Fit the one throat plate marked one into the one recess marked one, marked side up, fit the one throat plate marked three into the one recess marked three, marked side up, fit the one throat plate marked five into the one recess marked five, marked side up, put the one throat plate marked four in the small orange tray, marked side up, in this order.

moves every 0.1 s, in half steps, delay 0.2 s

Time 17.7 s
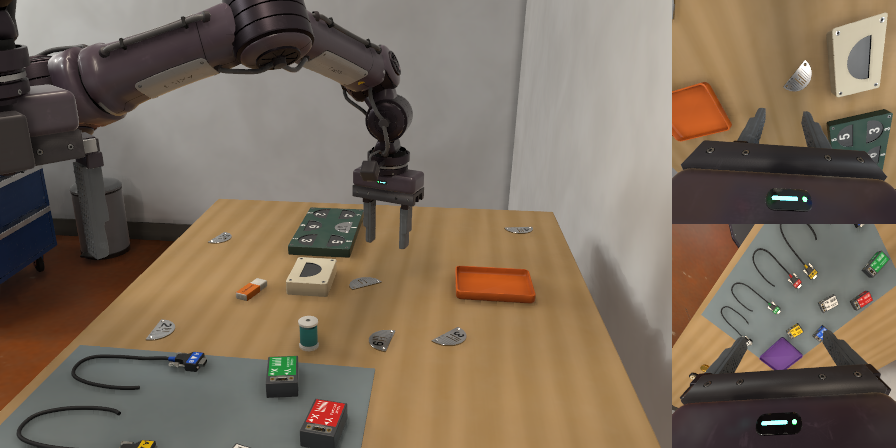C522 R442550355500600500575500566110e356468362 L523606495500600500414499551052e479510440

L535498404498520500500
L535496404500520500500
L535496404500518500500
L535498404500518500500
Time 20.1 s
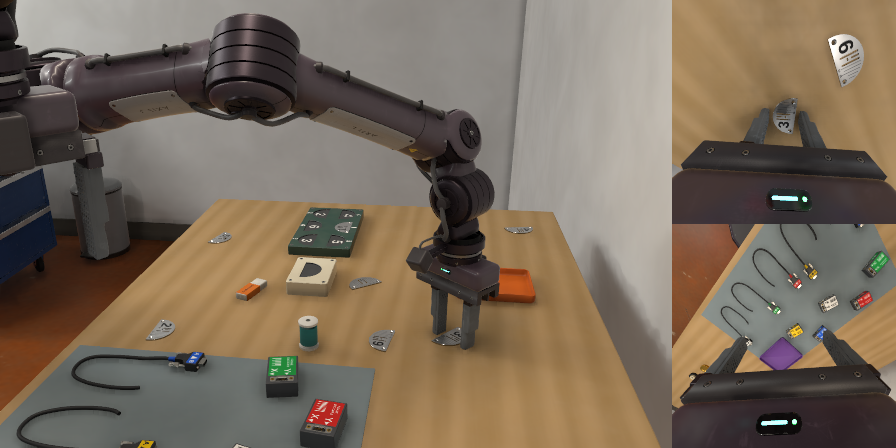C522 R442550355500600500575500566110e356468362 L541622448500600500436500577042e477521421

L498500500500500500484
hold
hold
hold
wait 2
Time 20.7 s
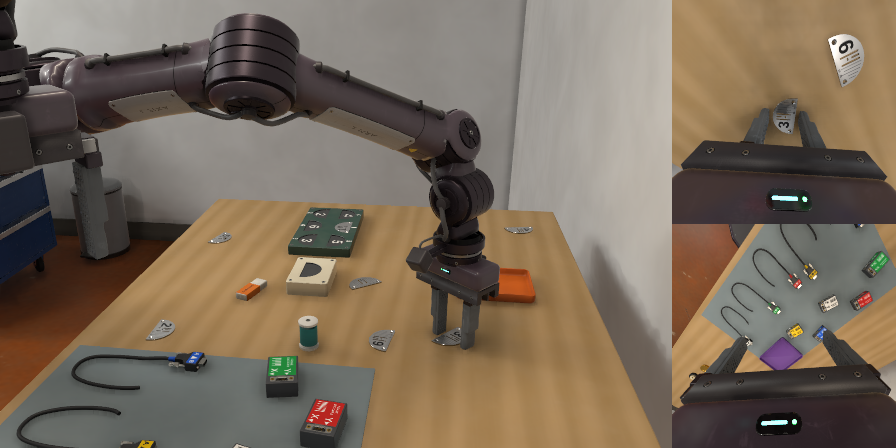C522 R442550355500600500575500566110e356468362 L541622448500600500436500577032e477521421

L496496501
L496486501500498500494
L498472501500494500500
L496462501500482500500
L493458504500468500500e495466511
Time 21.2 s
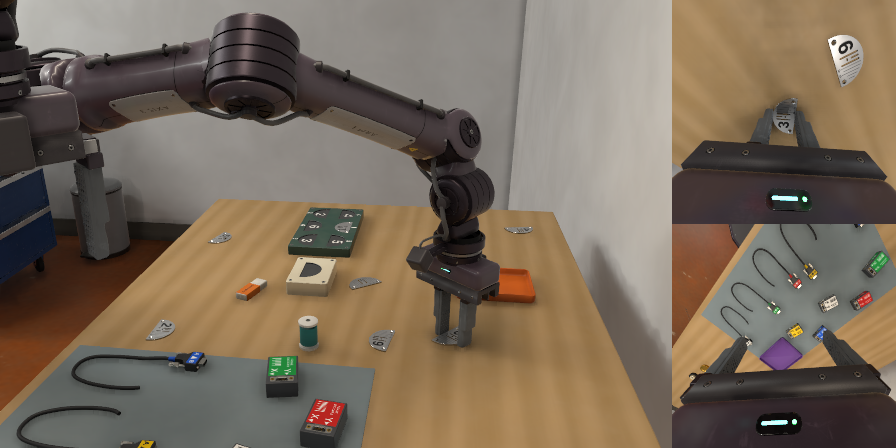C522 R442550355500600500575500566110e356468362 L541620448500600500435500576031e477519421

L486452513500452500500e492456515
L479450526500442500500
L471460540500436500500
L462474550500434500500
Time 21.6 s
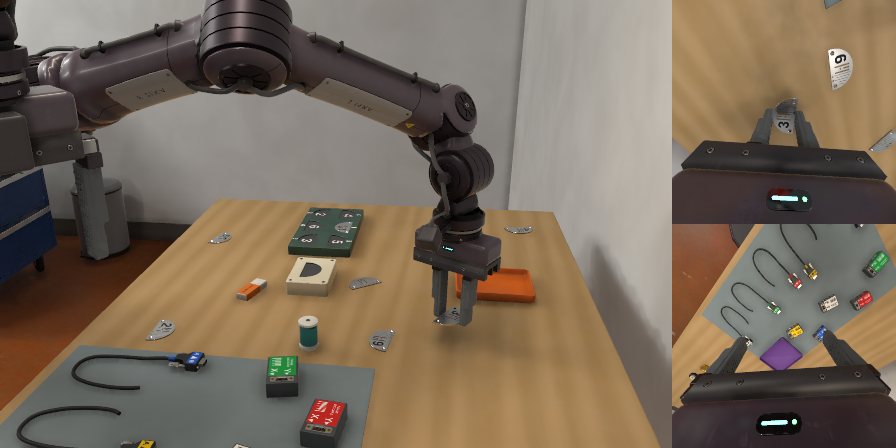C522 R442550355500600500575500566110e356468362 L540611450500600500416500554031e475509423

L459486556500432500500
L461494556500432500500
L458498557500432500500e497476528
L458498557500432500500e496476530
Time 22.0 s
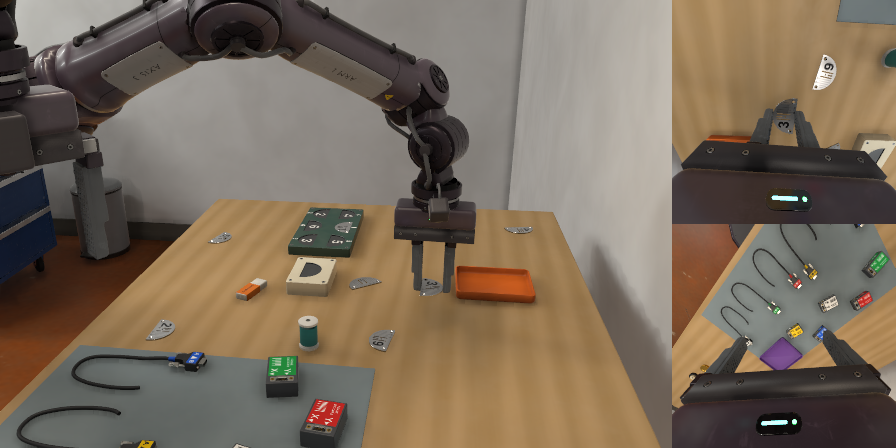C522 R442550355500600500575500566110e356468362 L532606462500600500400500506031e473502427

L458496557502432500500e496478532
L459496556502434500500
L459498556500434500500
L458498557500432500500
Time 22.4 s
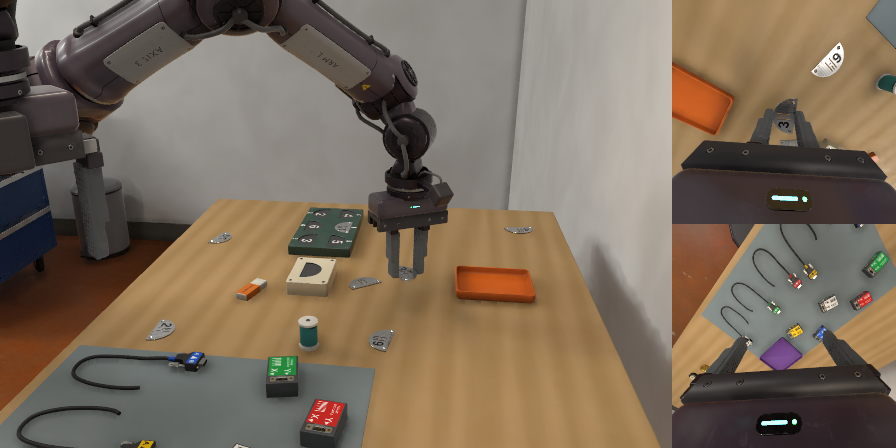C522 R442550355500600500575500566110e356468362 L523606476500600500413500450031e472497433

L458498557500432500500
L458498557500434500500
L459498556502434500500
L459496556502432499500
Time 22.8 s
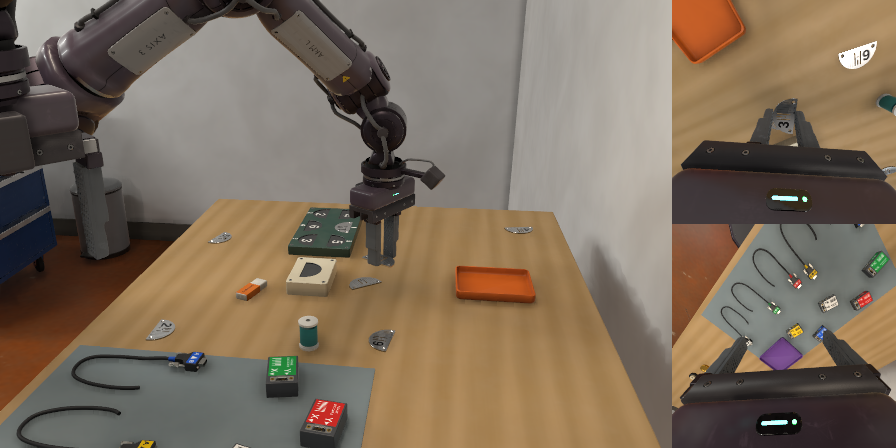C522 R442550355500600500575500566110e356468362 L515606487500600500444499417031e471493442

L459496556500432498500e490484547
L458498557500432500500e490486553
L458498557500434500500
L458498557500434500500
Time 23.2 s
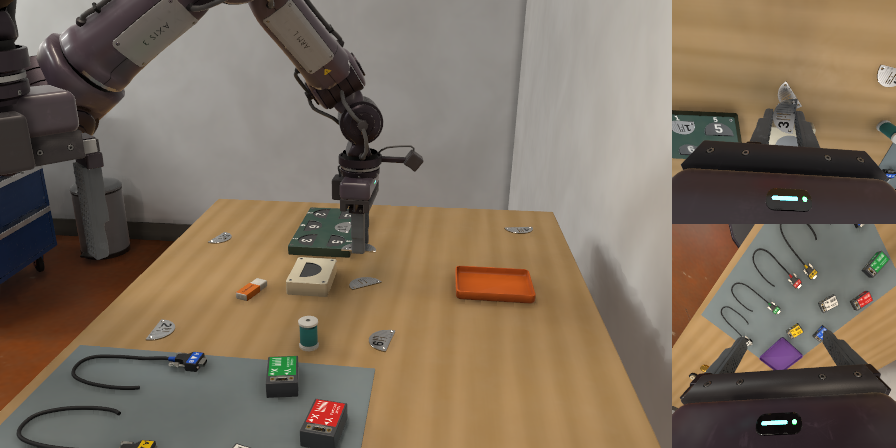C522 R442550355500600500575500566110e356468362 L506606501500600500500500400031e469490451

L458498557500432500500
L458498557502432500500
L459498556502432500500
L459498556500432500500
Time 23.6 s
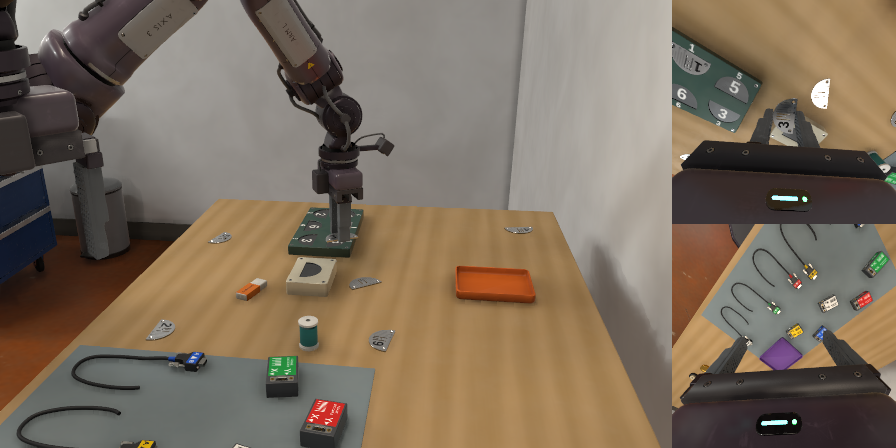C522 R442550355500600500575500566110e356468362 L498606514500600500549500413031e466488461

L458498557500434500500e502516532
L458500557500434500500e512526524
L464504553500438500500e512528524
L468510543500444498500e510528525
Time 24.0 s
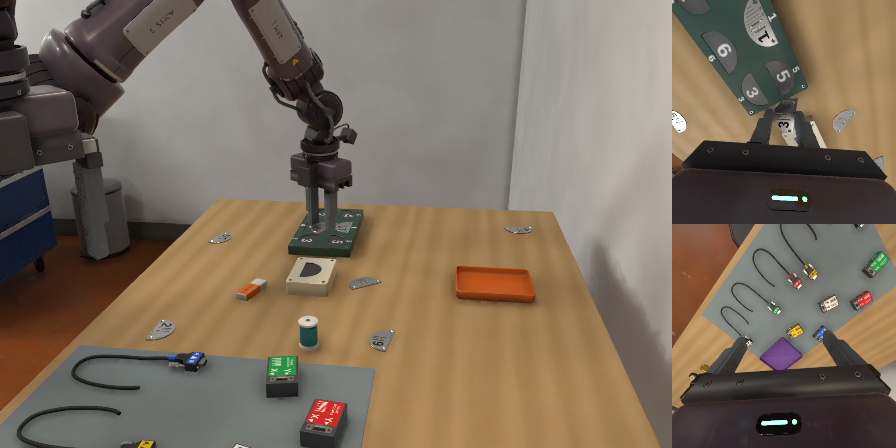C522 R442550355500600500575500566110e356468362 L490606525500600500582500443031e466490468

L476516531502454499500e512528519
L486518515500468500500e509520515
L495510505500484500500
L498502501
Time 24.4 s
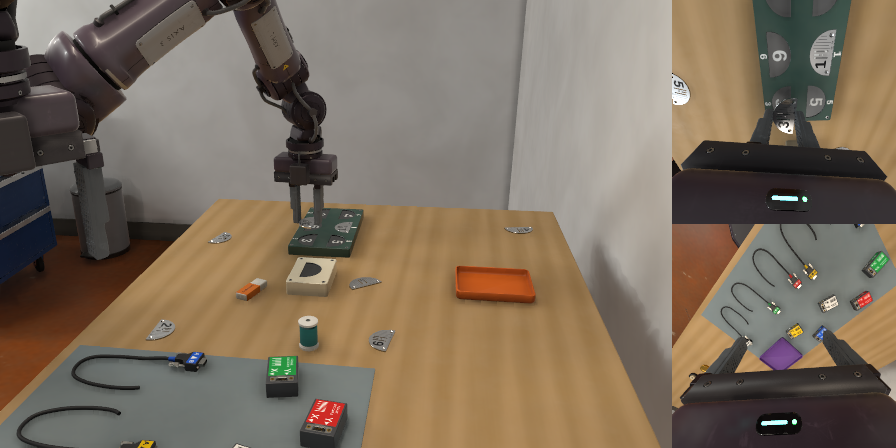C522 R442550355500600500575500566110e356468362 L484609533500600500598500479031e468495472

hold
hold
L496508499493500504500
L494520499483500508500e503532536
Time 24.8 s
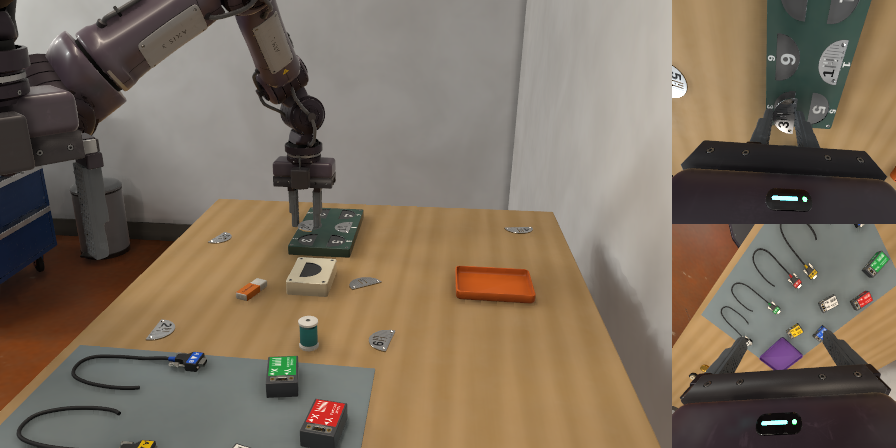C522 R442550355500600500575500566110e356468362 L484611533500600499599500484031e468495473

L494524500483500508500e505538536
L496518501488500505500e504532526
L498512500493500502500
L496508499
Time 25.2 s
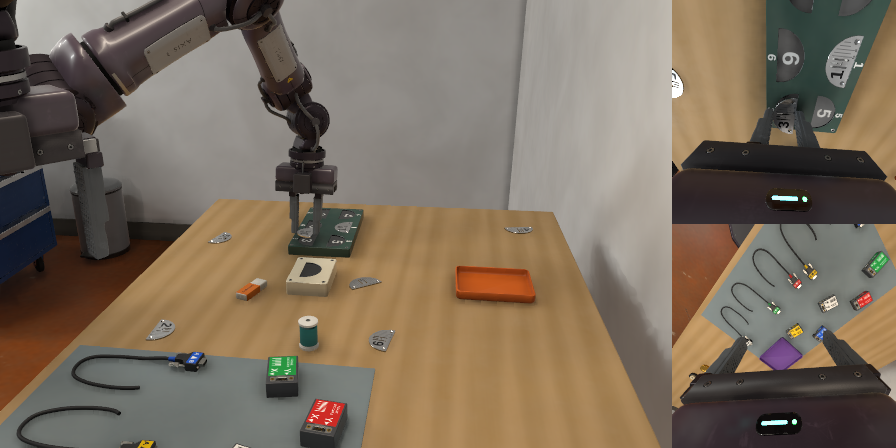C522 R442550355500600500575500566110e356468362 L484615533494599489599504483031e468502479

L498504500
L500502502
L503500505
L503500505502500499500
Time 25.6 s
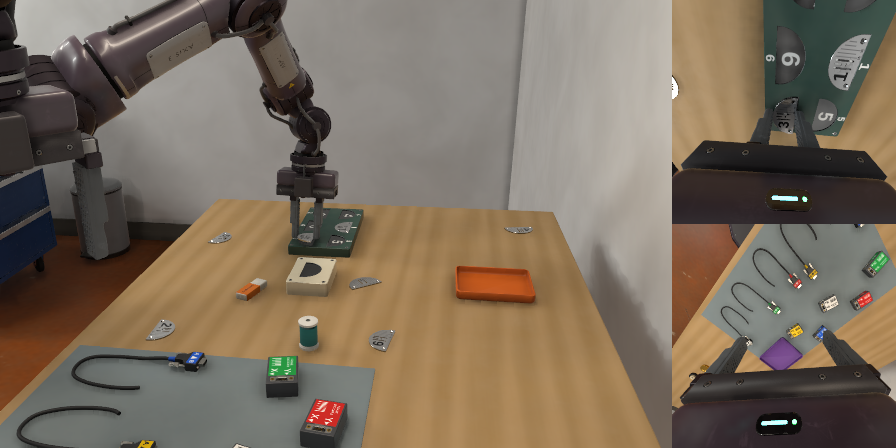C522 R442550355500600500575500566110e356468362 L484617533494599489599504483031e468503481

L500500502507500496500
L500500502510500492500
L500500502508500494500
L498498501505500495500
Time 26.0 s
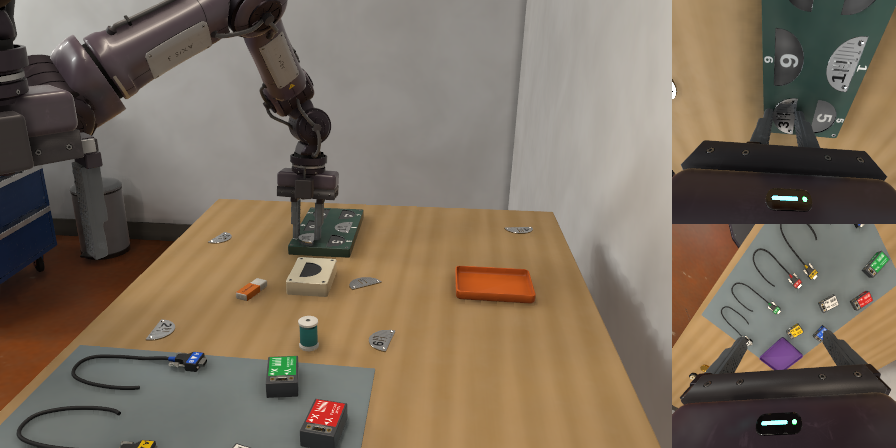C522 R442550355500600500575500566110e356468362 L484617534497600493599502484031e469503479

L498498501
L498498501502500499500
hold
hold
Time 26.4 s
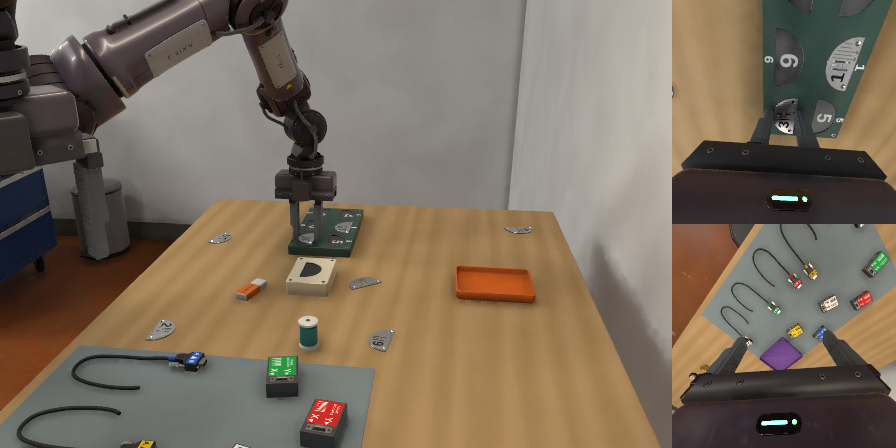C522 R442550355500600500575500566110e356468362 L484617534499600495599500484031e469502477

L498498501500500500510
L498498501500500500506
hold
hold
L498498500502500499473
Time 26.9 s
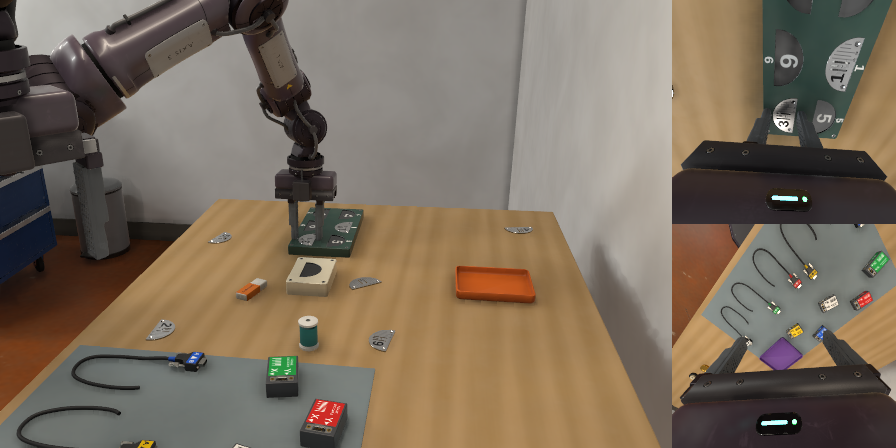C522 R442550355500600500575500566110e356468362 L484617534499600495599501484041e469502477

L498496500507500498500
L496496501509500498500
L496498499
L498500500
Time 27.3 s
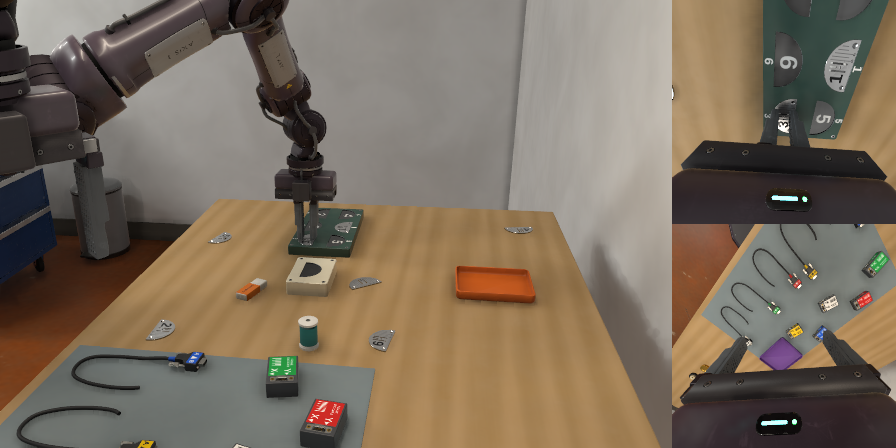C522 R442550355500600500575500566110e356468362 L484617534500600500599500484014e470501475

L498502501
hold
L498500500
hold
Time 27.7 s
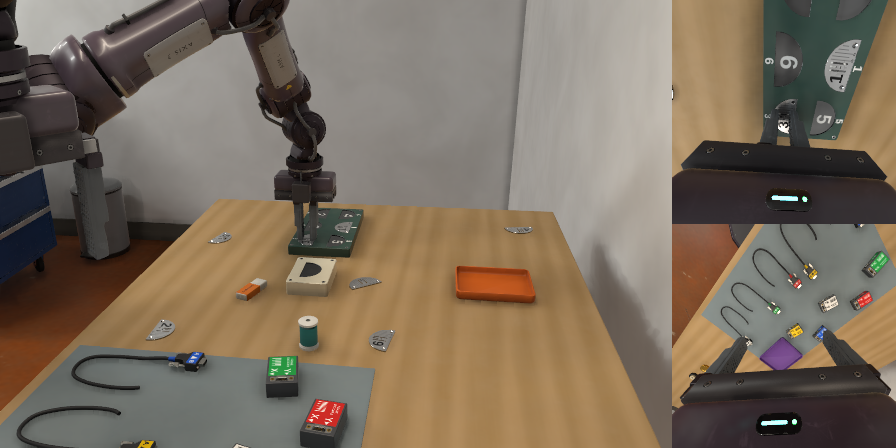C522 R442550355500600500575500566110e356468362 L484617534500600500599500484014e470501475

hold
L496484499
L492466500500502500538
L474450506500506498500
L451448512500510498500
L427462518500514500500
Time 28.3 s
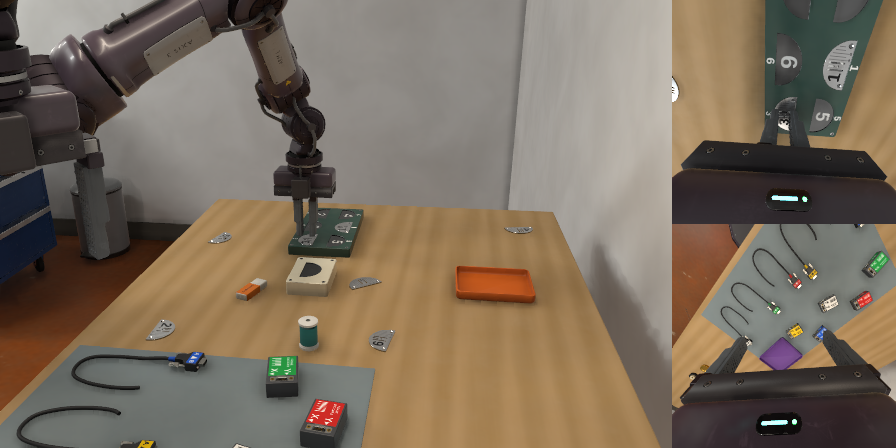C522 R442550355500600500575500566110e356468362 L482611535500600500598500482016e469498472

L412482523500514502500
L404494527498514500500
L402500527498514500500
L403502525500514500500
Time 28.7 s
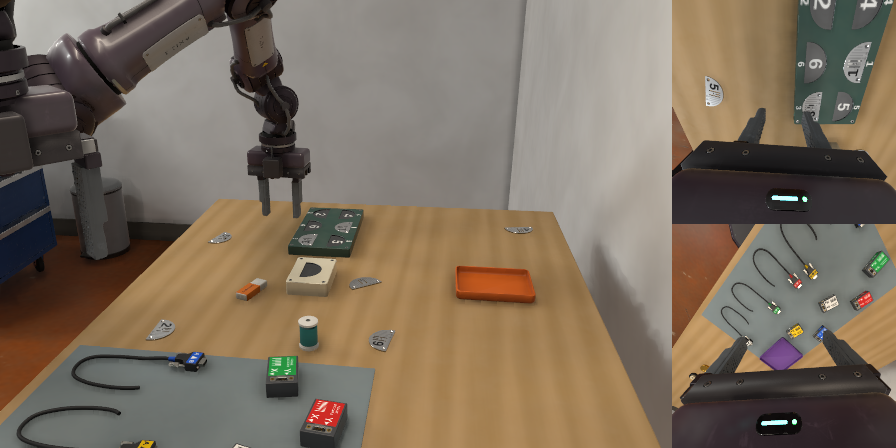C522 R442550355500600500575500566110e356468362 L467606539500600500596500473052e469499474

L407504524500514500500
L419516518500512500500
L438530515500510500500
L465536509500508500500
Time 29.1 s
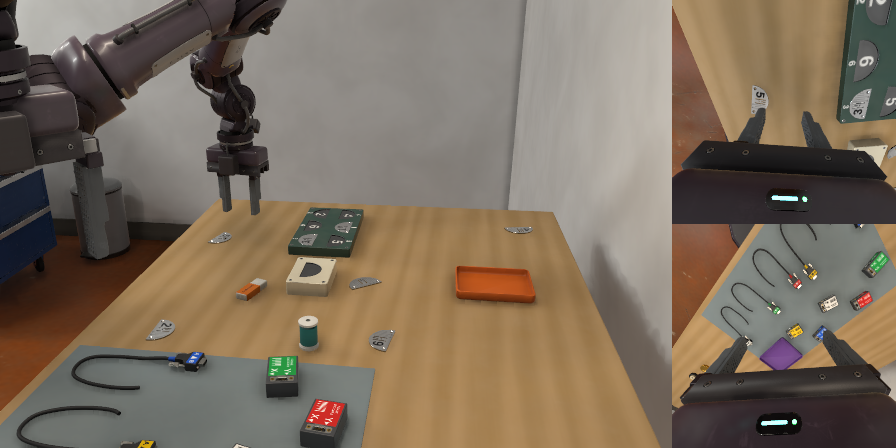C522 R442550355500600500575500566110e356468362 L447607544500600500593500463052e468505482

L484536504500506500500
L494522500
hold
hold
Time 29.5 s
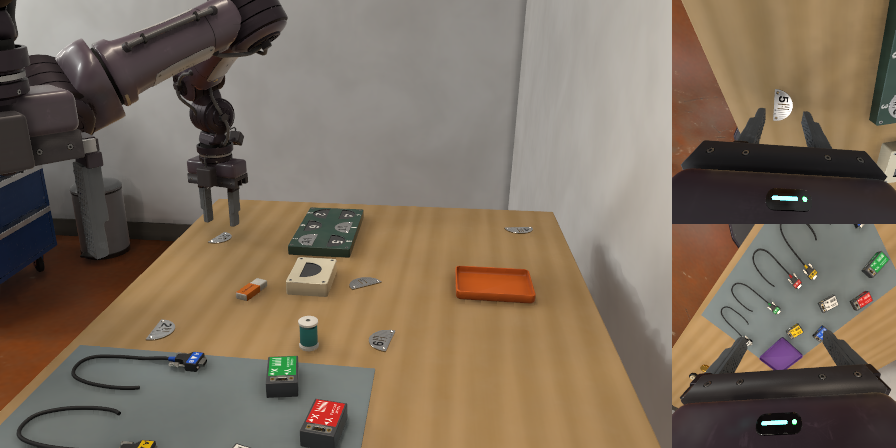C522 R442550355500600500575500566110e356468362 L441615546500600499591500458052e468510487

hold
L498514501500500500490
L498528501
L498528500
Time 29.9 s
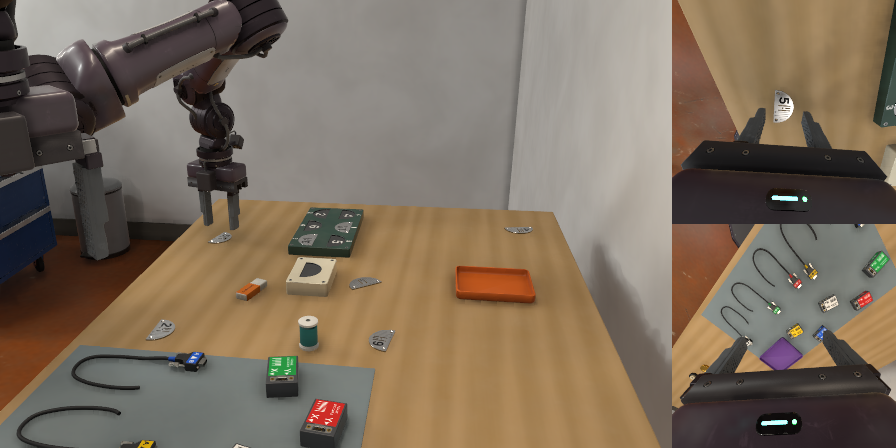C522 R442550355500600500575500566110e356468362 L440615546500600500591500458052e468511487

L498520500
L498514500e506516501
L498508500e506516500
L496502501e504508499
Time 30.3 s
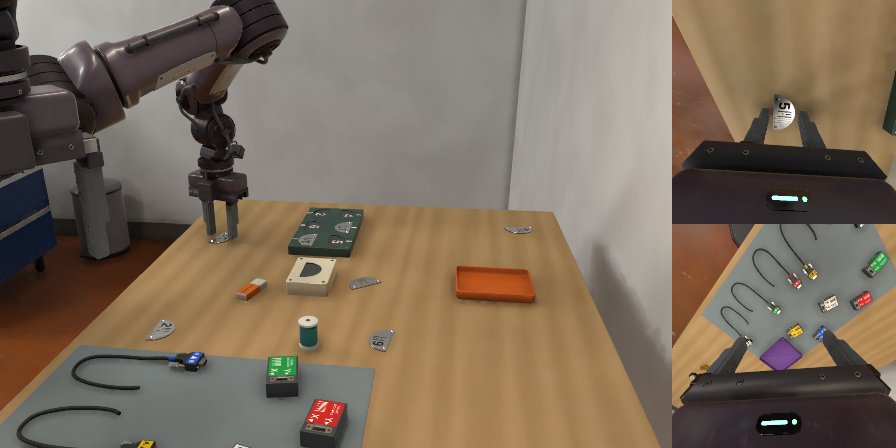C522 R442550355500600500575500566110e356468362 L441621546500600500591500458042e468514488

hold
hold
hold
L498498500500500500484
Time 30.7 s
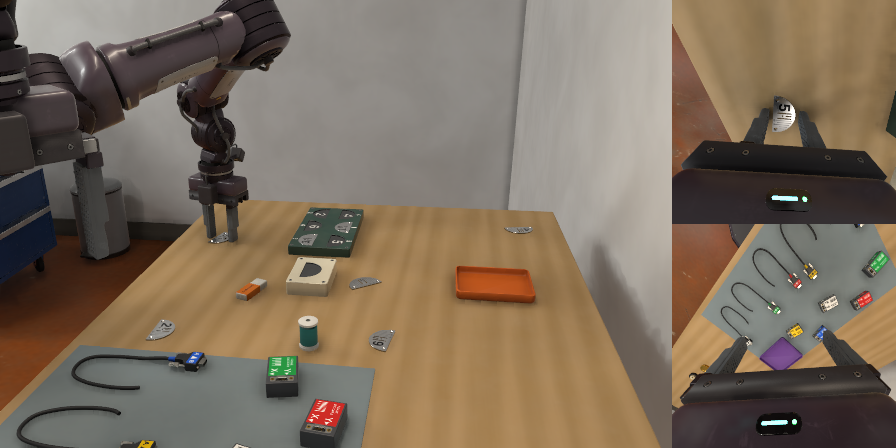C522 R442550355500600500575500566110e356468362 L440622546500600500591500458042e469515489

hold
hold
hold
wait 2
L498490501
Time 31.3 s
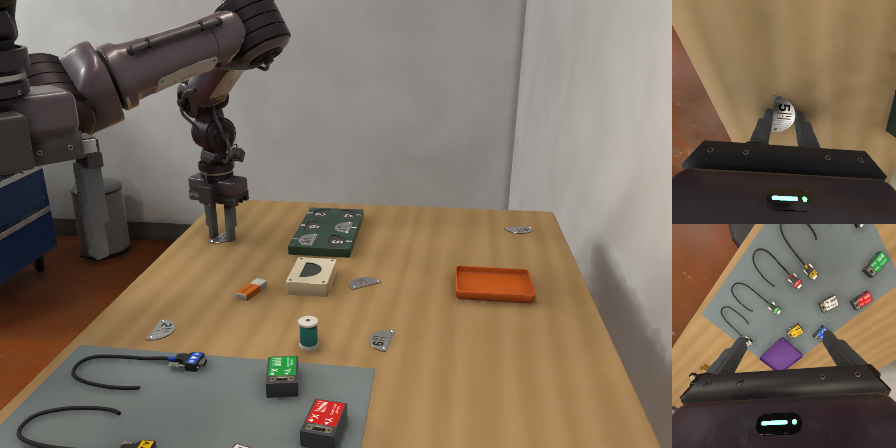C522 R442550355500600500575500566110e356468362 L441622546500600500591500458031e469515488

L498472501500500500494
L505450497500498500500
L518432492500492500500
L545436487500490500500
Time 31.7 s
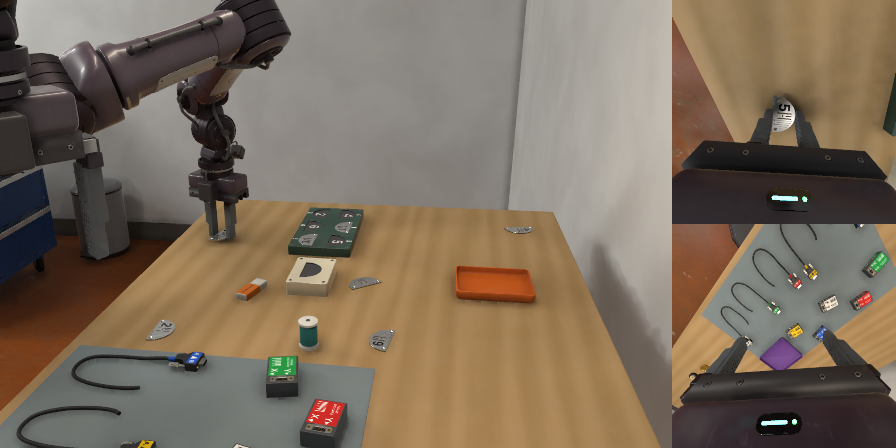C522 R442550355500600500575500566110e356468362 L441618546500600500591500458031e469512486

L573456482500490500500
L590478478500488500500
L597492477500488500500
L599498478499488498500
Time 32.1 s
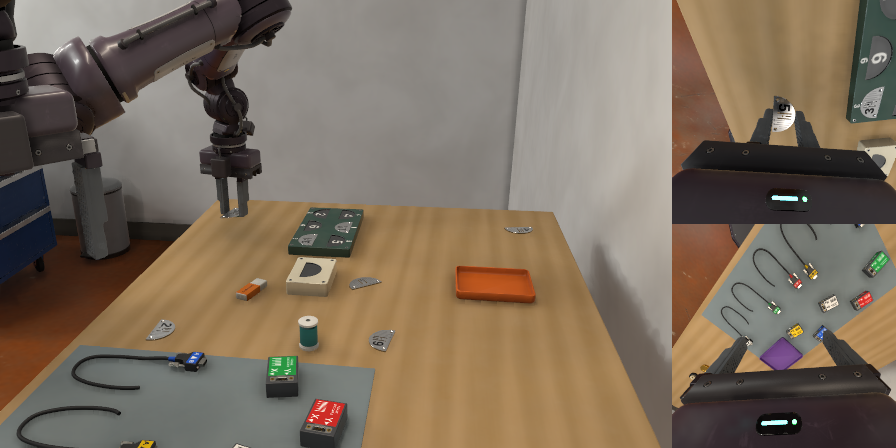C522 R442550355500600500575500566110e356468362 L456606542499600500594501466031e470503476

L599498476499488498500
L597498475500490500500
L597498475500490500500
L591500476500490498500
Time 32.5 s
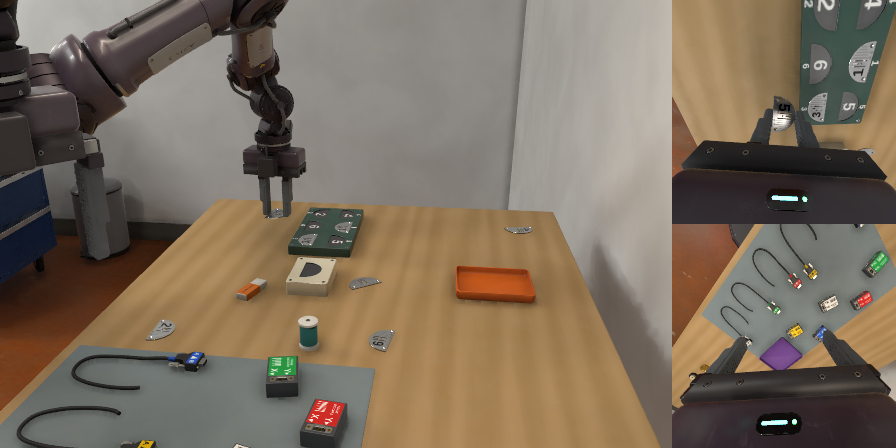C522 R442550355500600500575500566110e356468362 L475606537500600500597500474031e471499471

L580504479500490498500
L562510485500492498500
L539520492500494500500
L518520494500496500500
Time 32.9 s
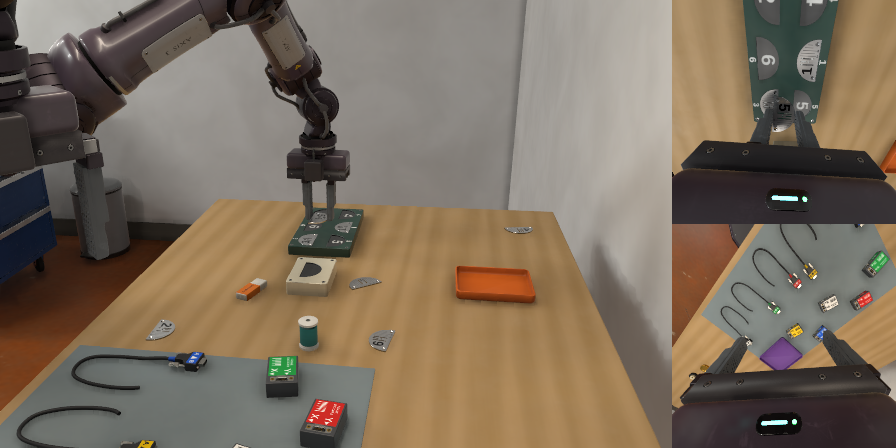C522 R442550355500600500575500566110e356468362 L495607532500600500598500481031e471499470

L505510497
hold
hold
hold
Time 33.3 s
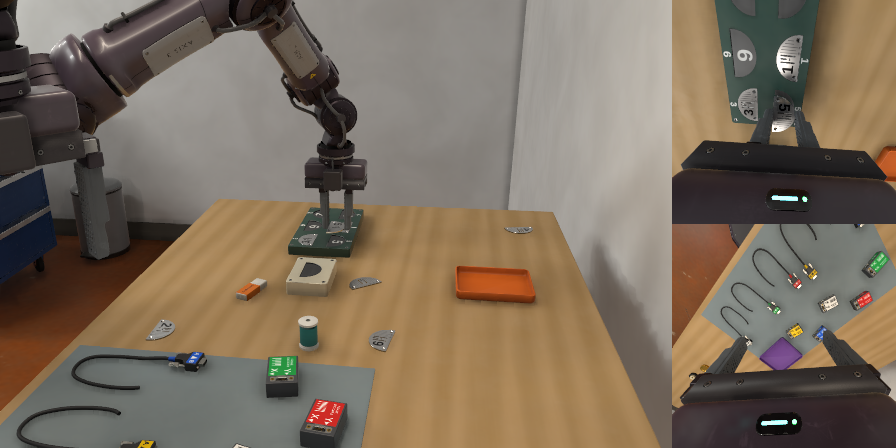C522 R442550355500600500575500566110e356468362 L499611531500600500599500484031e471500471

hold
L498508500490500498500
L499518496483498496500
L497522497483498496500
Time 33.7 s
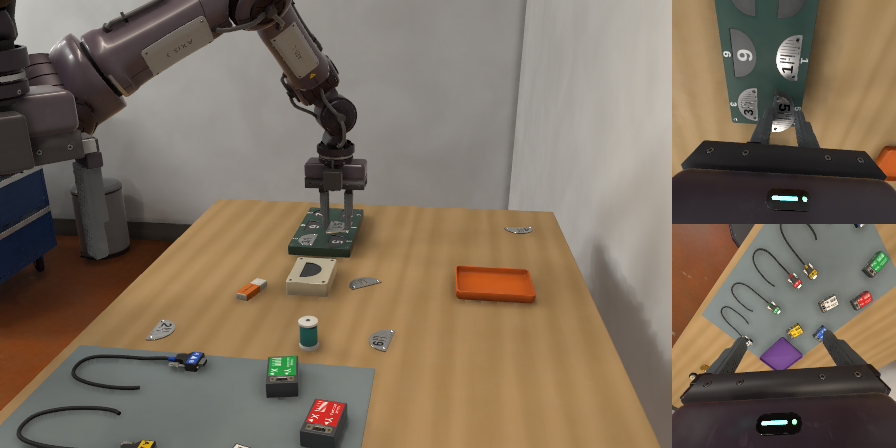C522 R442550355500600500575500566110e356468362 L499611531500600497599499483031e471501473

L496518499486500497500
L496512501
L498508500
L498504501
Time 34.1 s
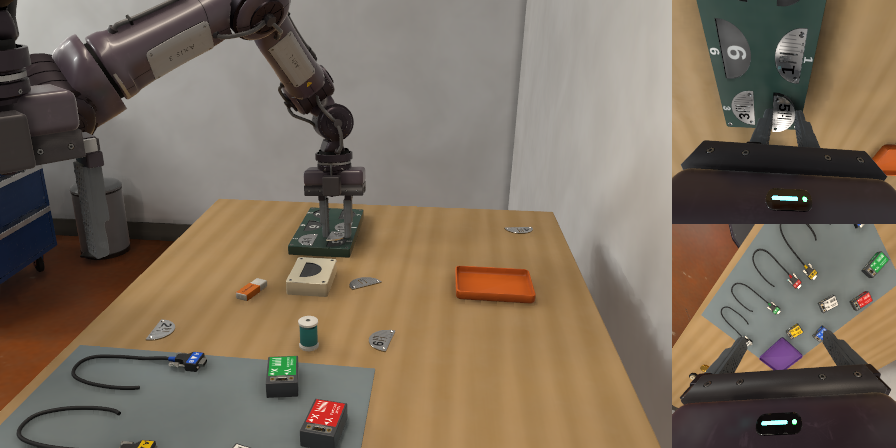C522 R442549355500600500575500566110e356468362 L499616531502599487599496484031e469504480

L495502503
L495500505
L495498505502500500500
L495500503505500503500
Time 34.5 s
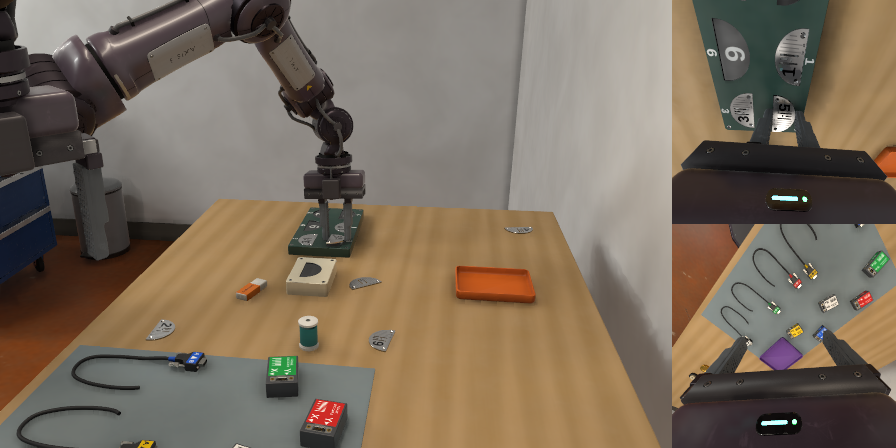C522 R442550355500600500575500566110e356468362 L499617531503599488599495484031e469505481

L495500503511500505500
L496500501512500503500
L496500501508500502500
hold
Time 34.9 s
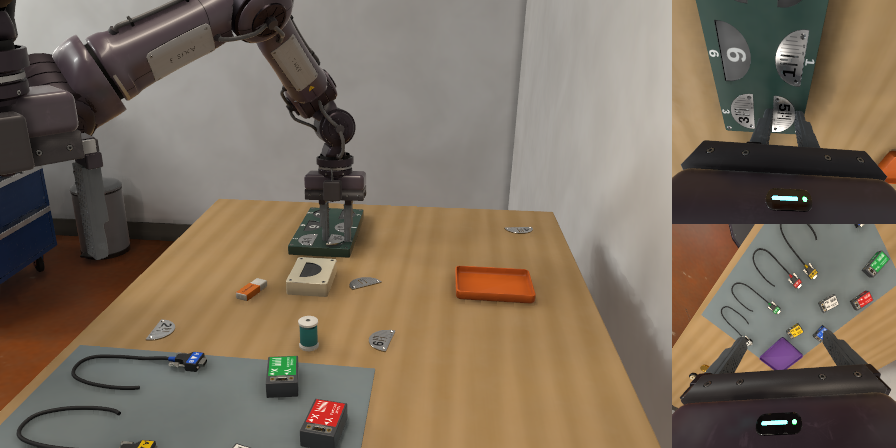C522 R442550355500600500575500566110e356468362 L499617531500600494599499484031e471504477

hold
L496498501
hold
L496498501502500500510
L496498501502500500506
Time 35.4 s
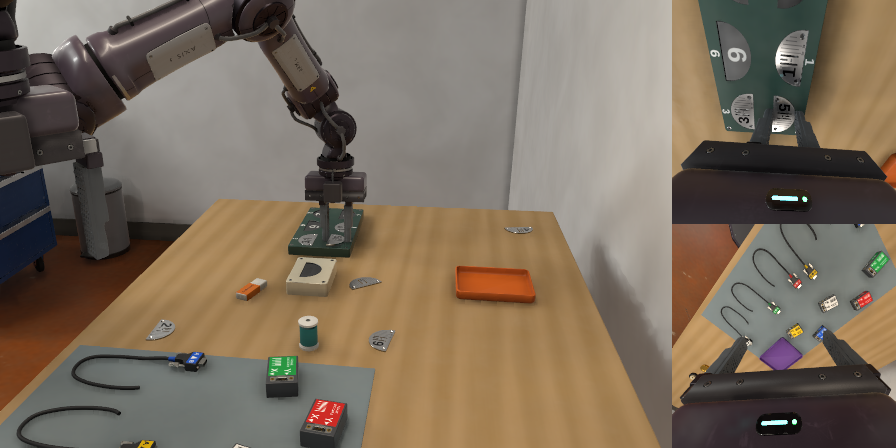C522 R442550355500600500575500566110e356468362 L499617531500600495599499484031e471504477

hold
hold
hold
hold
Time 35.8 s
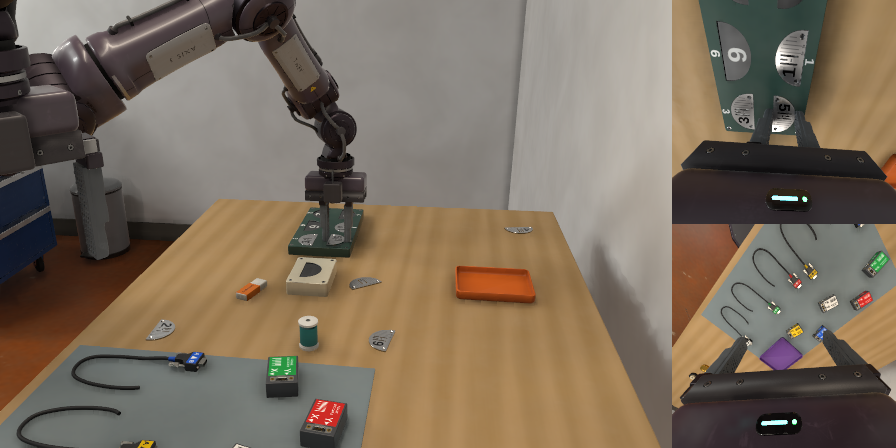C522 R442550355500600500575500566110e356468362 L499617531500600496599500484037e471504476

L498498500500500500477
L500498500504500499500
L500498502509500498500
L498496501506500500500
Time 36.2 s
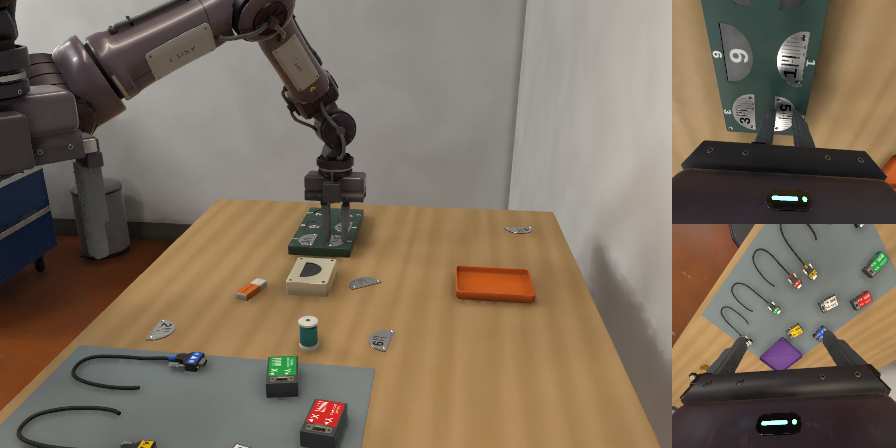C522 R442550355500600500575500566110e356468362 L499617532500600497599500484014e471504475

L498496500
L498500500
L498502501
L496502501
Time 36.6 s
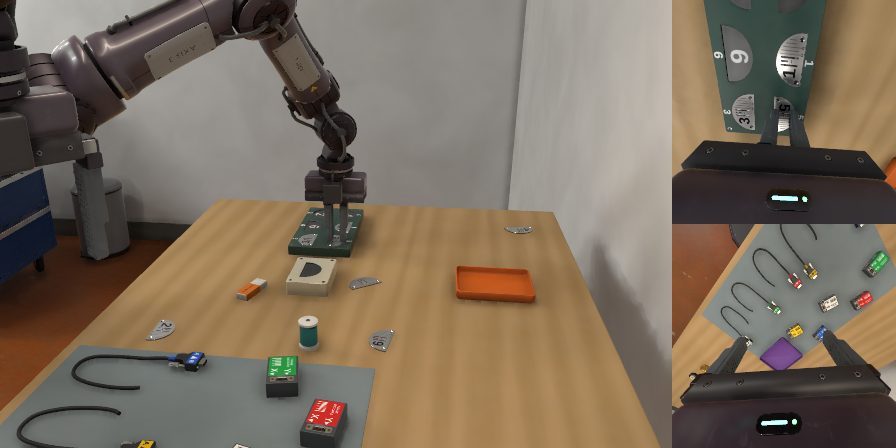C522 R442550355500600500575500566110e356468362 L499617531500600500599500484014e472504474

hold
hold
L496480499
L496458499
L498434500
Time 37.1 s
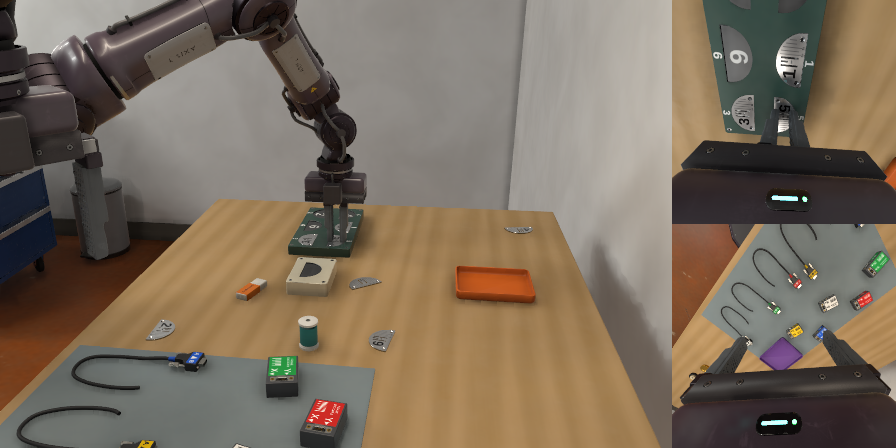C522 R442550355500600500575500566110e356468362 L499617532500600500599500484014e472503473

L498420500
L498416500
L496424501
L498438501500500500500
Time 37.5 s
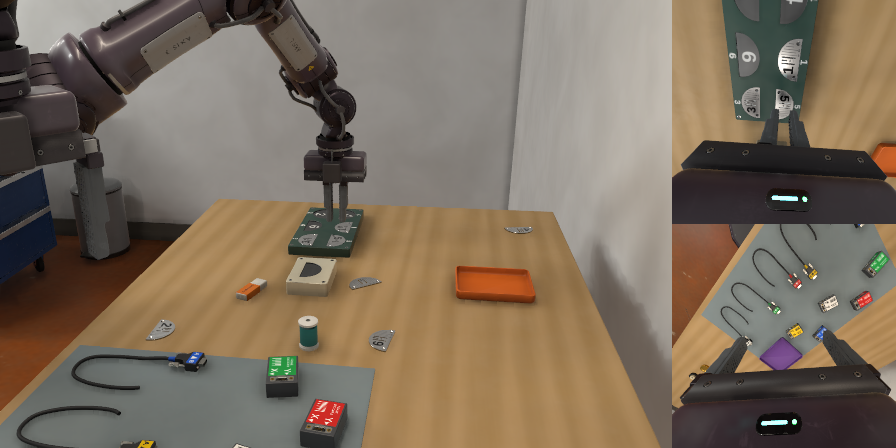C522 R442550355500600500575500566110e356468362 L499602532500600500599500484014e469495469

L498454500
L498474500
hold
hold
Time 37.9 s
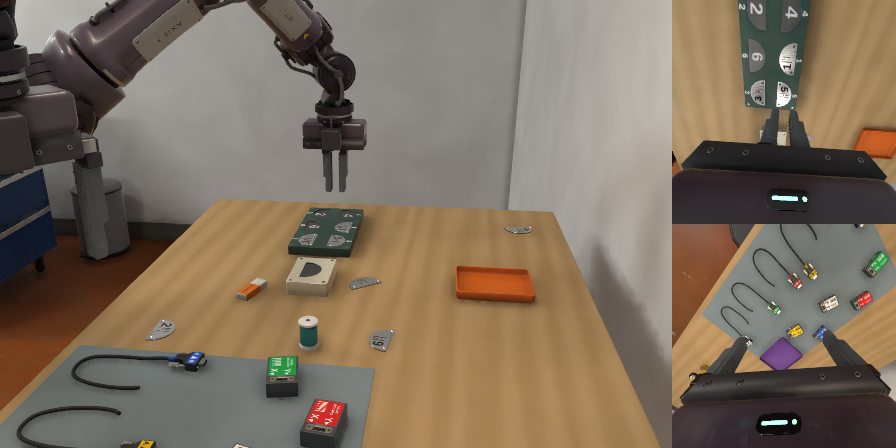C522 R442550355500600500575500566110e356468362 L499590532500600500599500484014e466490467

hold
hold
hold
B497504498
B491510493
